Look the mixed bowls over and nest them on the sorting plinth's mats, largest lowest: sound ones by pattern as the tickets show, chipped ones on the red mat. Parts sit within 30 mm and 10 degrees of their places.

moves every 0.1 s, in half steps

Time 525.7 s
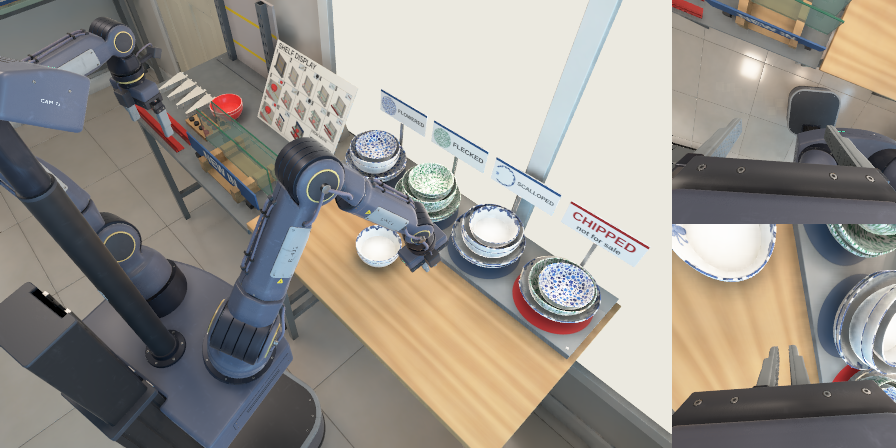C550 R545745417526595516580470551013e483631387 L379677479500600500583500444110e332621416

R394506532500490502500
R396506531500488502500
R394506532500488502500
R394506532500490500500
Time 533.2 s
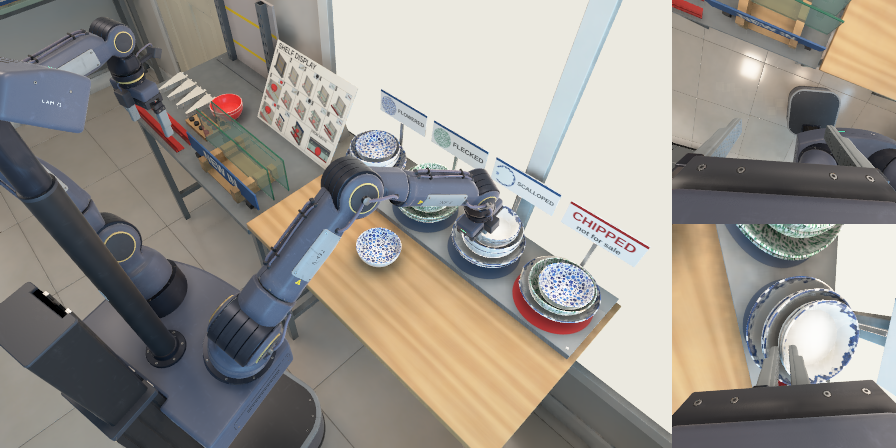C550 R581738433524595521571469563013e500650396 L379677479500600500583500444110e332621416

hold
hold
hold
R495482495
R484468493
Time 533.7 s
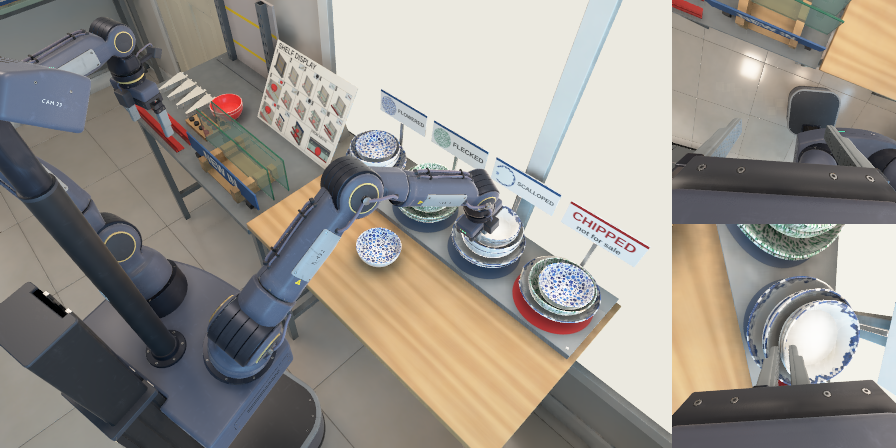C550 R581737433524595521571469563013e500649395 L379677479500600500583500444110e332621416

R452474492
R420492494
R402508496
R394518497e441456499
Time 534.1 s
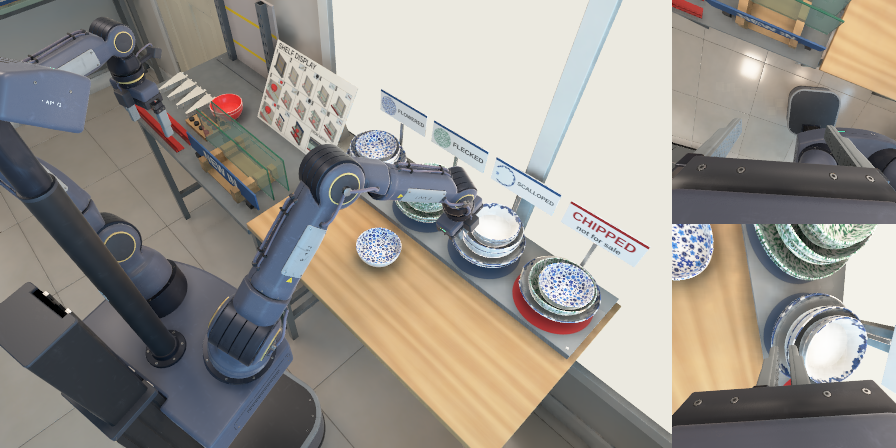C550 R566735432524595521571468563013e490639393 L379677479500600500583500444110e332621416

R394522497498500502500e442464503
R392524497
R392524497
R392524497
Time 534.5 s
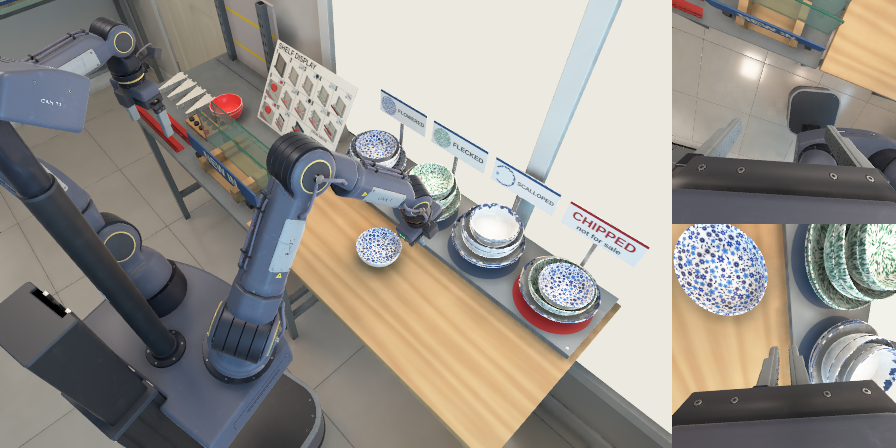C550 R543740432523595521571469563013e478632392 L379677479500600500583500444110e332621416

R392526499
R392526499498500502500
R390526498
R394526497e442492515
